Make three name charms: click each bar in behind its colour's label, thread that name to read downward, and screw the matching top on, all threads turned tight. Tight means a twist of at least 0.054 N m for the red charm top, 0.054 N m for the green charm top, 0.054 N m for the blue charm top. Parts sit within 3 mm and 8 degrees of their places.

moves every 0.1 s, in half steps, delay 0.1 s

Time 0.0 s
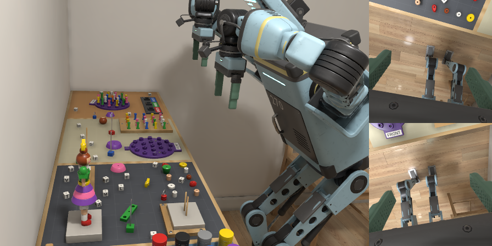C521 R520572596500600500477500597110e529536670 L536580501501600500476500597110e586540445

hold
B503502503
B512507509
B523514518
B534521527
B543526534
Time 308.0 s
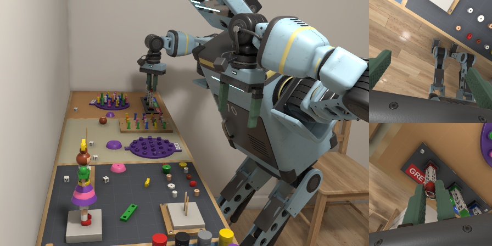C521 R473623663501600499417501556015e546569686 L539580465501600500450501587110e594545416

R500504500500604500500
R500504500500604500500e503494500
R500504500500604500500e503496500
R499504502500606500500
R499504502500606500500e500496500
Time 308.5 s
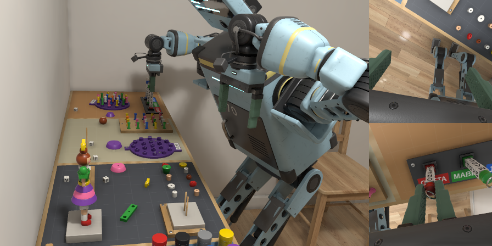C521 R473623663500600499489501599015e546569686 L539580465501600500450501587110e594545416

R500504500500606500500
R500504500500604500500e500500500
R499504502500604500500
R499504502500604500500e500496500
R500504500500606500500
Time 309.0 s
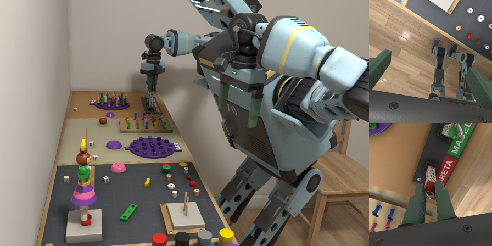C521 R473623663500600499582500557015e546567686 L539580466501600500450501587110e594545416

R500504500500606500500e503498500
R500504500500606500500
R500504500500604500500e498494499
R500504500500604500500
R500504500500604500500e498492499
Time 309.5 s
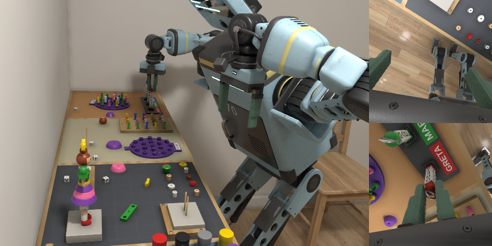C521 R473623663500600499597500474015e546565686 L539580466501600500450501587110e594545416

R500504500500598500500
R500504500500562500500e500500500
R500504500500524500500
hold
hold
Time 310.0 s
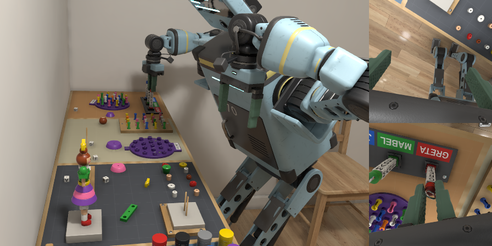C521 R473623663500600500561500420015e546564686 L539580466501600500450501587110e594545416

R500500500
R500498500
hold
hold
hold
R500498500500500500513
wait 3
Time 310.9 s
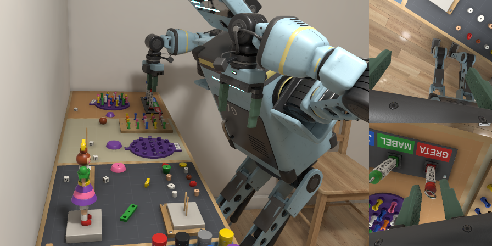C521 R473623663500600499560500420028e546564686 L539580466501600500450501587110e594545416

R500500500500476500500
R500500500500432500500e502508501
R500500500500400500500
R500500500500390500500e497510500
R500500500500390500500
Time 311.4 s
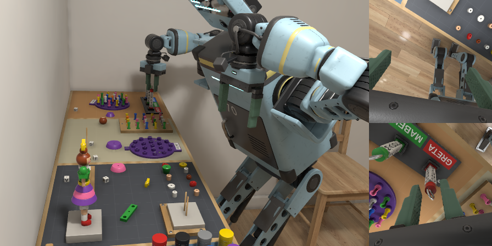C521 R473623663500600499593500462028e546565686 L539580466501600500450501587110e594545416

R500500500500390500500e497510500
R499500502500390500500
R499500502500390500500e497508500
R500500500500390500500e497512500
R500500500500390500500
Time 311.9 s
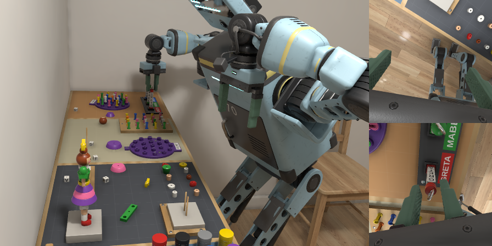C521 R473623663500600499580500560028e546567686 L539580466501600500450501587110e594545416

R500500500500390500500e497508500
R500500500500390500500
R500500500500390500500e502510501
R500500500500390500500
R500500500500390500500e497508500
